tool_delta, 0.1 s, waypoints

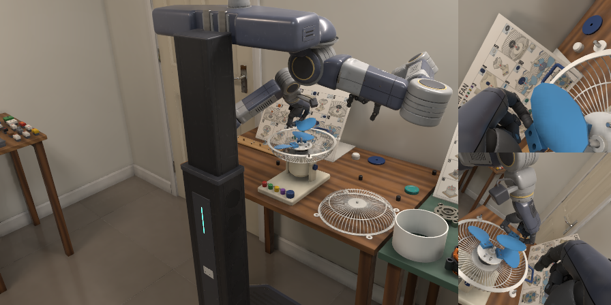R 406 497 1285, -20 96 21, -66 -29 69, 51, tips 15 2 124, 15 92 126, 6 43 74, -10 40 66, -22 39 60. L 212 594 1428, -22 95 21, -69 0 -72, 18, tips 17 -23 107, 18 -68 108, 7 -45 62, -10 -43 56, -22 -42 51. Base. Camera 811, -3 44 90, 100 6 0

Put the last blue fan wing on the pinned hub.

R500500500500500501501t500499501i500500500m500500500r500500500l501500499 L539516491501501501485t500492497i502510496m500501501r500500500l500500500 B501500500
